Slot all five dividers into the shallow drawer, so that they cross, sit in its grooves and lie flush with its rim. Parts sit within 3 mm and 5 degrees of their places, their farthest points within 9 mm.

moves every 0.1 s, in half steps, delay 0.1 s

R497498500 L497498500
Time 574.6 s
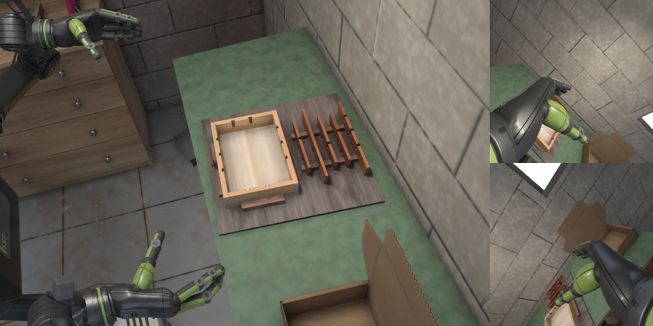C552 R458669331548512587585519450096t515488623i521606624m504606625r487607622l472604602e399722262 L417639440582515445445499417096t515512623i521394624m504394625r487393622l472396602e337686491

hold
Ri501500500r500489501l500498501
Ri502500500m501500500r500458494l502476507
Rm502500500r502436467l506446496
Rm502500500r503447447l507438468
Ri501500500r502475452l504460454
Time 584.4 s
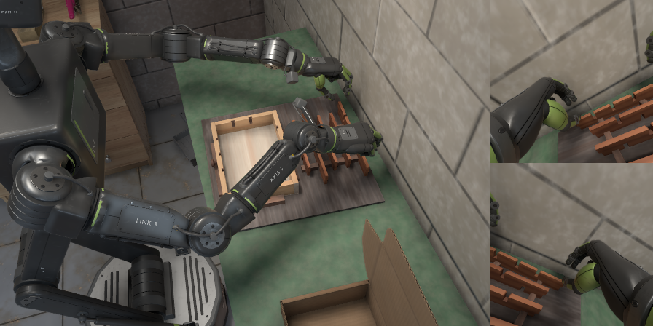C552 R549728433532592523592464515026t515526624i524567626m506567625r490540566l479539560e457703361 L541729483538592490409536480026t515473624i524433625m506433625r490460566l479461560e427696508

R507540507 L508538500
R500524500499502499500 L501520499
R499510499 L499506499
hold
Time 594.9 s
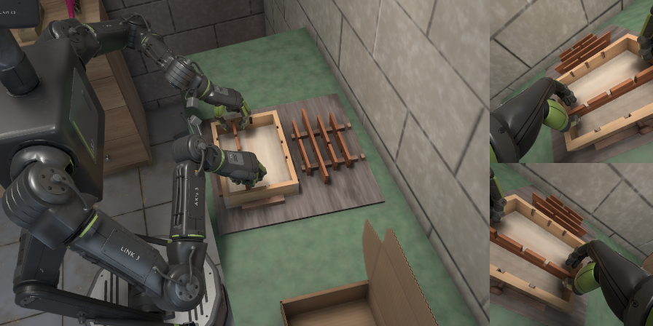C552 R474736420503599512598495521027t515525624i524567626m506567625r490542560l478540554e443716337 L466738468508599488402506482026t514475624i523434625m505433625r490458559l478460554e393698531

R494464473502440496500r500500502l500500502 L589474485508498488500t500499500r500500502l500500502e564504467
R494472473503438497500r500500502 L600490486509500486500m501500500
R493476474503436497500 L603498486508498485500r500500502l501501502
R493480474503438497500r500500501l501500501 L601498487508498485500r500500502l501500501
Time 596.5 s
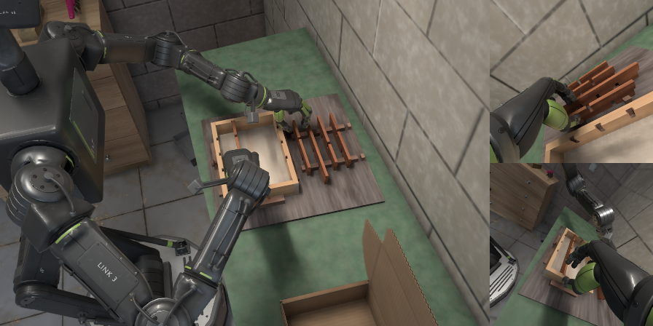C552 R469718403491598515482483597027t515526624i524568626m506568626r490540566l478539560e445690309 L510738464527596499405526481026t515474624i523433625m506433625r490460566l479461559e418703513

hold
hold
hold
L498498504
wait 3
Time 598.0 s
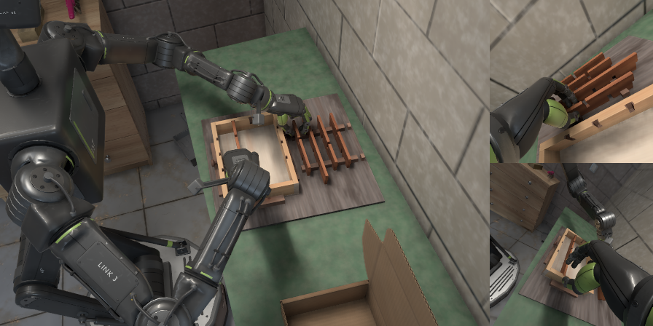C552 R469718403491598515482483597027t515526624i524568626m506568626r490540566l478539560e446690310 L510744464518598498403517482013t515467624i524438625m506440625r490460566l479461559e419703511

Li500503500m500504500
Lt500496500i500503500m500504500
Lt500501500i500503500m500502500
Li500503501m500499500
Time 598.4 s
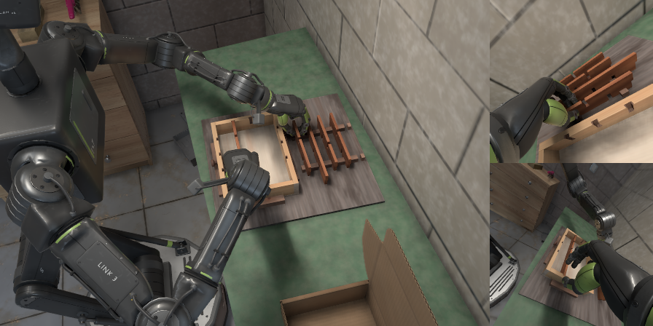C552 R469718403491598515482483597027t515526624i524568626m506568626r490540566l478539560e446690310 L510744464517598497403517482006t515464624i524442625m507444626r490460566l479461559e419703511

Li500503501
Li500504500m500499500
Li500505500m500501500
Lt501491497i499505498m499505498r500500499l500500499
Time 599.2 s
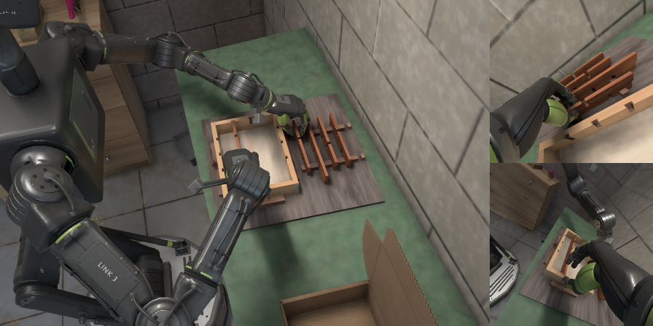C552 R469718403491598515482483597027t515526624i524568626m506568626r490540566l478539560e446690310 L510744464517598497403517482002t515463624i524446625m506446624r490460563l478461557e419703511

L499486501t502478491l501499498
L499472501r500500497l501499498
L499460501499500499500
L497450500496500498500r500499497l500500498
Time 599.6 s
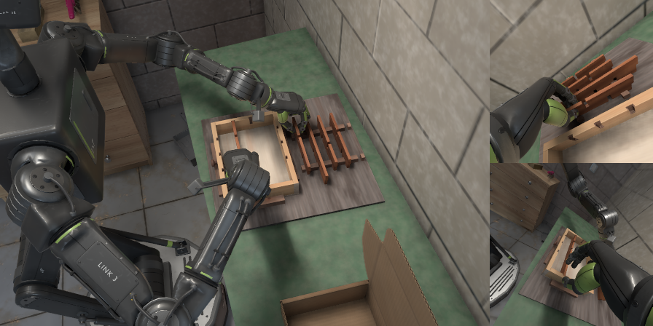C552 R469718403491598515482483597027t515526624i524568626m506568626r490540566l478539560e446690310 L510741464518598497403517482002t515463624i524446625m506446624r490460560l479460555e419702512

L497432503492500500500e509472516
L496420504490502498500
L488424511490514498500r500499498l500499498
R498498504 L479440513492530500500
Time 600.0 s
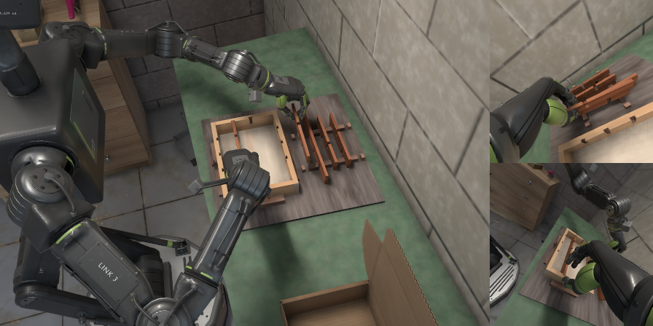C552 R469718403491598515482483597027t515526624i524568626m506568626r490540566l478539560e446691310 L510726465519598491403517483002t515463624i524446625m506446624r490459558l478460553e420697515

R493498522 L472466517496544501500
R487498546 L468488518500554500500r500499499l500499499
R485498567499500499500 L468502515500558500500
R483498580 L470504511500560500500
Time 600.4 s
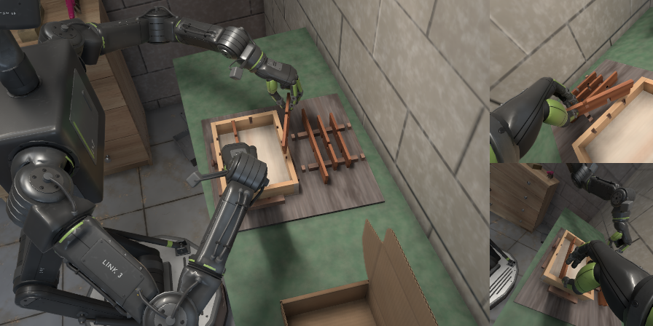C552 R468718410491598515482484597027t515526624i524568626m506568626r490540566l478539560e448692313 L503720468514598484403517516002t515463624i524446625m506446624r490458556l478458551e414691524

R482496583 L473502506500560500500
R481496581 L473500503500558500500
R480498580501500499500 L473500497501558499500
R481498578 L473502494502558496500
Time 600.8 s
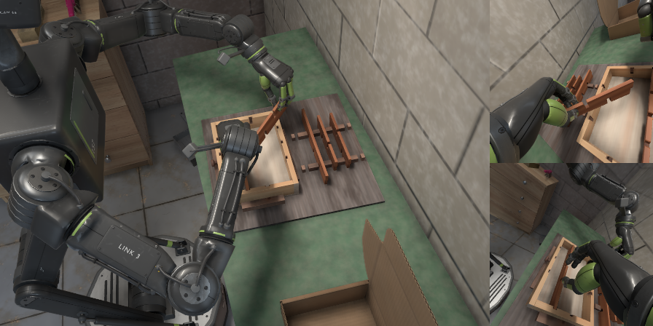C552 R464718428491599515482484597027t515526624i524568626m506568626r490540566l478539560e455695327 L498721469507598480419517556002t515463624i524446625m506446624r490458556l478458551e410687529

R481496581500498497500 L472504490502560496500
R482496583e523496576 L472506490502560496500
R483496580e517494573 L471506488503558495500
R481498575e513496572 L471506486505556493500
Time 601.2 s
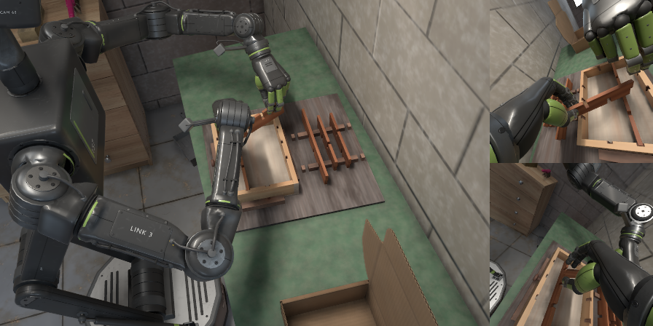C552 R460717446492599514481484597027t515526624i524568626m506568626r490540566l478539560e460695343 L492723468501598480451518585002t515463624i524446625m506446624r490458556l478458551e413689526

R484498563 L474506486503548495500
R486496547 L479504489502536496500
R491496526501500499500 L486500494501520499500
R495498510 L493500495501508499500
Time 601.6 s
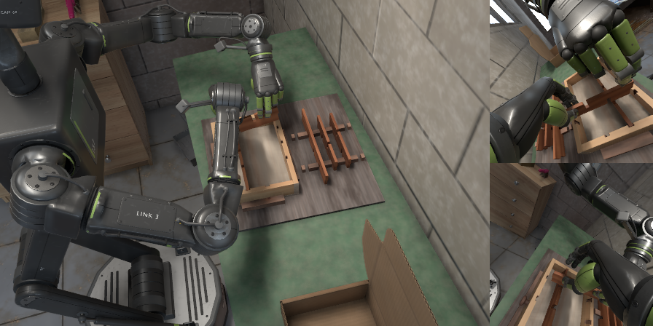C552 R457717459492599515481484597027t515526624i524568626m506568626r490540566l478539560e462694356 L487724466499598482481518596002t515463624i524446625m506446624r490458556l478458551e417689523

hold
hold
L499498499501500501500
R499498499
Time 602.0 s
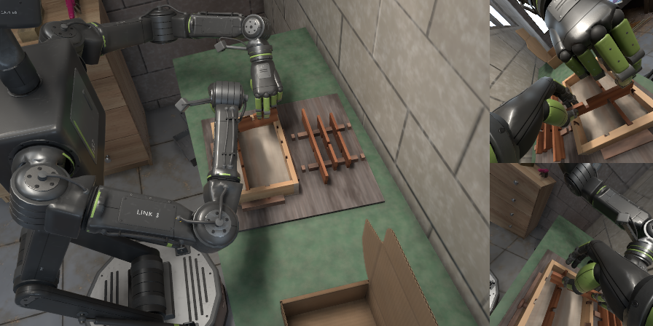C552 R457717460492599515481484597027t515526624i524568626m506568626r490540566l478539560e462694358 L487725465499598482483517597002t515463624i524446625m506446624r490458556l478458551e417690522

hold
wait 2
R499496496 L499496496
L498496494
R499496496
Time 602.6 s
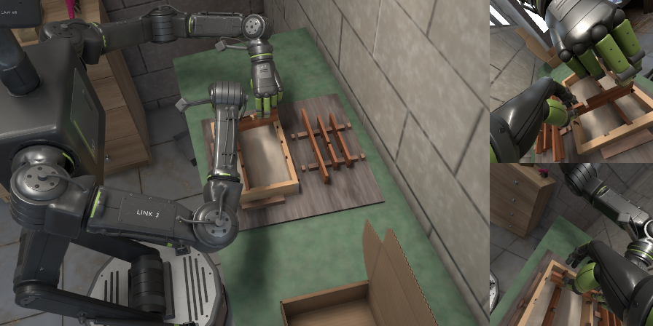C552 R457717460492599515481484597027t515526624i524568626m506568626r490540566l478539560e462694358 L487724465498598483482517597002t515463624i524446625m506446624r490458556l478458551e418689522

hold
R497498497
hold
R497506497t500505500i500494500m501494500 L500496497500500506500
R500520497 L502494496503498519500
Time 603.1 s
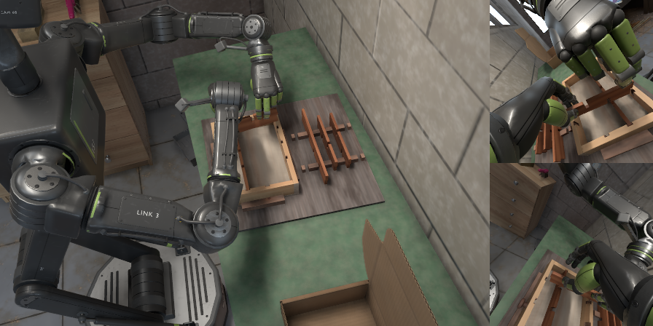C552 R457717460492599515481484597026t515526624i524568626m506568626r490540566l478539560e462694358 L487724465498598483482517597002t515463624i524446625m506446624r490458556l478458551e418689522

R500530497501500499500i500494500m500494500 L503494495504498526500
R500530497t500504500i500494500m500494500 L503496495504498523500
R500522497t500503500i500494500m500494500 L500496497503498516500
R497514497t500504500i500494499m500494499
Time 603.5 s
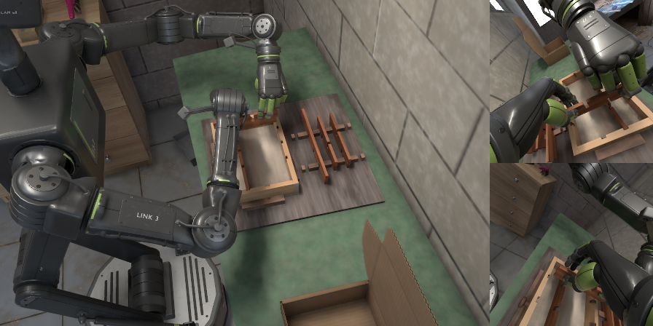C552 R458723460492598516481483597013t515532624i524560626m506560626r490540566l478539560e461697357 L487724464482597484479512597002t515463624i524446625m506446624r490458556l478458551e423688518

R496506498t500504500i500493499m500494499
R497502497501500501500t500504500i500494500m500494500
Rt500501500i500498500m500499500
R500498497t501509497i499498498m499497498r500500499l501500499
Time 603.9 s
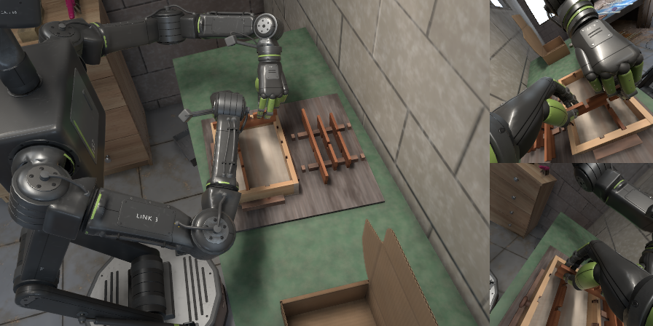C552 R457725460492598516481483597005t515534625i524554626m507554626r490540566l478539560e460698356 L487724465481597485478511597002t515463624i524446625m506446624r490458556l478458551e424687518

R499496499t502519493i498494496m499494495r500500497l501500497
Rt503525490i497490495m499490494
Rt502522491r500500497
Rt502522491i497489495m499489494r500500497l501501497
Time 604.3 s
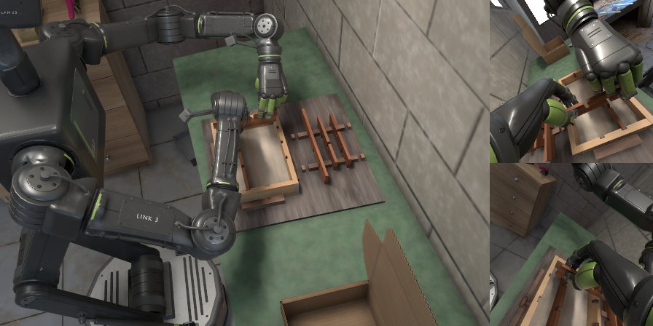C552 R457725460492598516481483597002t515537624i524554625m506554625r490540563l479539557e460699356 L487724465481597485478511597002t515463624i524446625m506446624r490458556l478458551e424687518

hold
Rr500500497
Rr500501497l500500498
R499504499 L499504499
R499514499r500501497l500500498 L499516499
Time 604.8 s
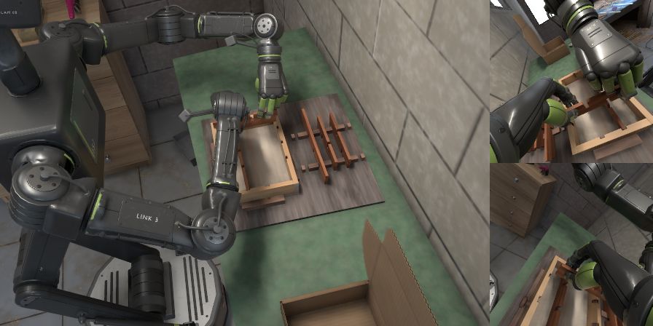C552 R457725460492598516481483597002t515537624i523554625m506554625r490540559l479540554e460699356 L487724465481597485478511597002t515463624i524446625m506446624r490458556l478458551e424687517

R499522499 L499524499500500503500
R499524499500502503500 L499526496
R499524499i498489496r500501499l500501499 L499524496e503504495
R499522499500500500500 L499522499
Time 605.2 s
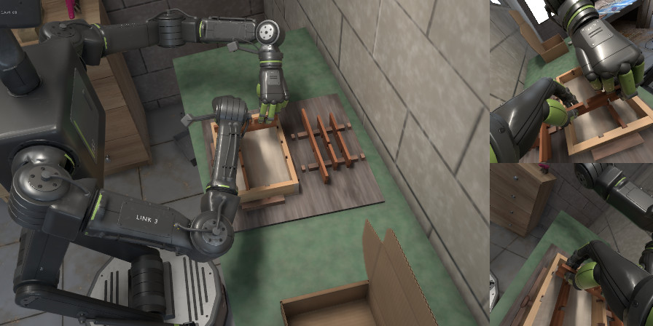C552 R457730460490598516482483597002t515537624i523554625m506554625r490541557l479540552e459701356 L487729465479597485478511597002t515463624i524446625m506446624r490458556l478458551e424689516

R499520499 L497520500
R497520497r499501499l500501499 L497520497
R499518496 L497518497500502500500
R499518496 L499514496t503478491i498510496m499510495r499499500
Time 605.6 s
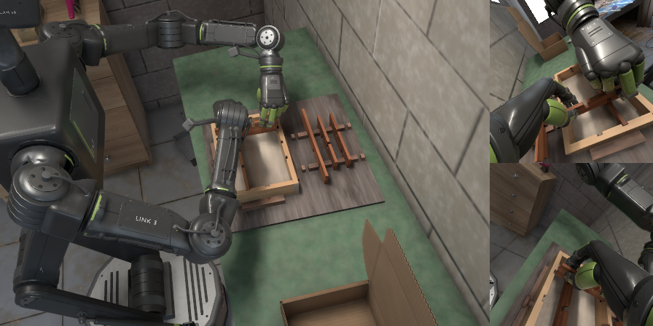C552 R457733460491598516482482597002t515537624i524554625m506554625r490542556l478541551e458702356 L487733465480597484478511597002t515463624i524446625m506446624r490458556l478458551e424690516

L499512499
R499508496 L499508499
hold
hold
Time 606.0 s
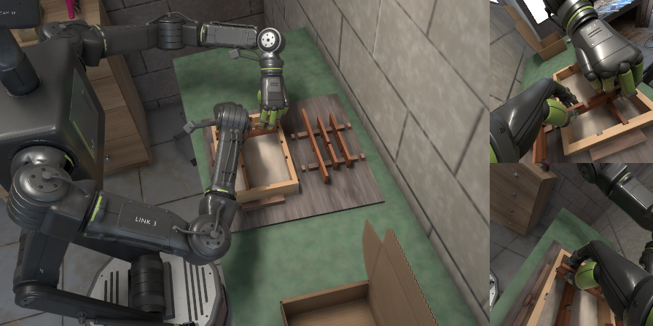C552 R457735460491598516482483597002t515537624i524554625m506554625r490542556l478542551e457703356 L487735465479597484479511597002t515463624i524446625m505446624r489457556l478458551e424691515

Rt502523491i497487495m499488494r500501500 Lt503476490i497512495m500511494
R497504497503500500500t502524490i497486494m499487494 L499504499504498502500t503475489m500512494
R499506496505498503500m500487493 L499508499507496502500
R499510496505498503500t503525489 L499512499507498502500i496513495
R497512497504498502500 L499512499
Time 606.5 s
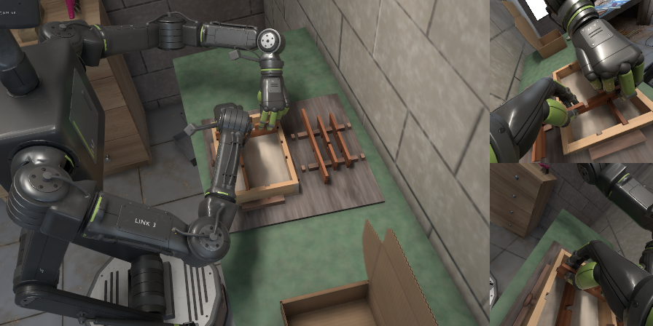C552 R458736460489598518481480596002t515537624i525554625m507554625r490543556l478542551e456704356 L487735465479597487477508597002t515463624i525446625m506446624r489457556l478458551e424691515

R497512497 L499512499
R496512498 L497512500
R496512498 L497514500
R496516498 L499516499
